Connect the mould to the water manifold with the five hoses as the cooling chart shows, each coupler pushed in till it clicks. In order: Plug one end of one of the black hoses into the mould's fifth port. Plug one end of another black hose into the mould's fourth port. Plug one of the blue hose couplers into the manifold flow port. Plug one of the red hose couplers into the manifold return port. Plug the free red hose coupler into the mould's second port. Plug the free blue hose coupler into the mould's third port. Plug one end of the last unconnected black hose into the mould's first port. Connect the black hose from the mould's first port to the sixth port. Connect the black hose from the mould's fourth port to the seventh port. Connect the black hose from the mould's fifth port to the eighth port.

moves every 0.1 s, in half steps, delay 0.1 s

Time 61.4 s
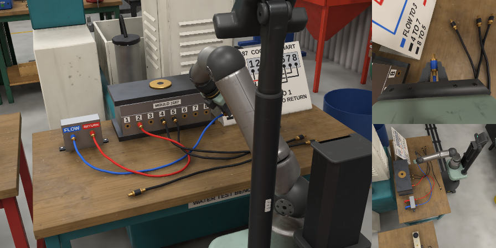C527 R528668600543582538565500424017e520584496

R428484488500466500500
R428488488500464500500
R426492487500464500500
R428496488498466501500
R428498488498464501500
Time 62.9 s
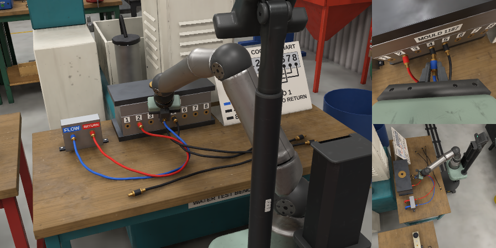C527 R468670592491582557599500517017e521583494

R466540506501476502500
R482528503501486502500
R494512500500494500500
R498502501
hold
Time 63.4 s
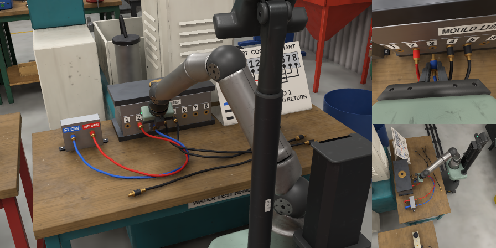C527 R461677593482582554595500532017e520585498

R500500500
hold
hold
R497500514
R493502525498498501500
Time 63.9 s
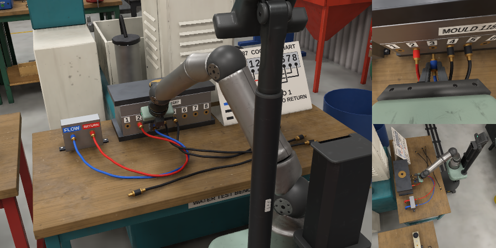C527 R461677594482582554595500532017e519585499

R493504525
R493500520
R491498521
R493500525
R493502525
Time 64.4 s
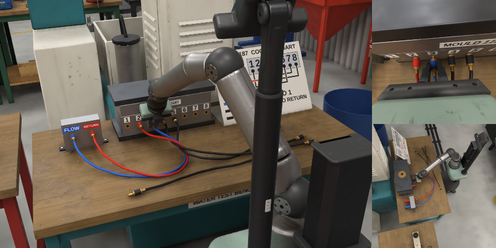C527 R459677599481583553594500533017e519588504

R493502525
R492502523
hold
R498500505
R501500497
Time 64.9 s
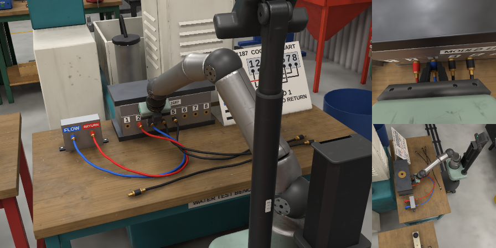C527 R459678601481583553595500533017e518589505

R502500495
hold
hold
R502500495499500498515
R502500495499500498513
hold
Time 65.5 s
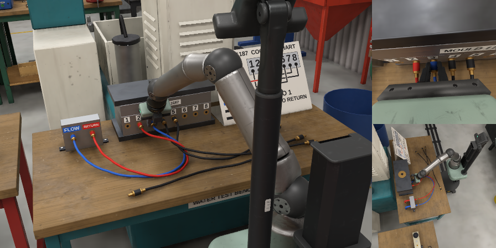C527 R459678601481582553594500533032e518588504

hold
R501488493500498500500
R503464481500494500500
R506454467500484500500
R506462452500474500500
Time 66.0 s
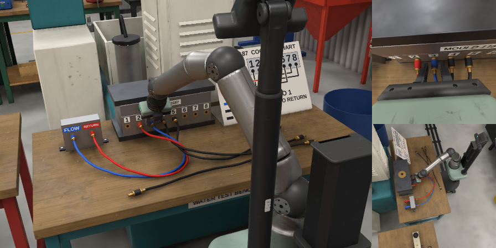C527 R459672597479582553593500537030e523584501

R504476442500466500500
R501486435500464500500
R499492435500464500500
R497494434500462500500
R499498434498462501500
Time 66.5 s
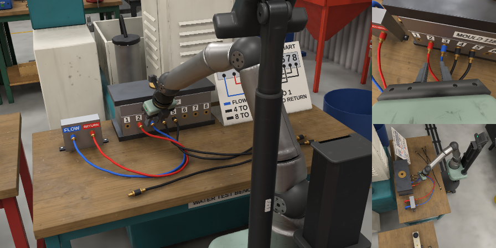C527 R460667580463582544576500565030e538577496

R498500432498464501500
R496502432500464500500
R494502433500464500500
R495504435498464501500
R495504435498462501500
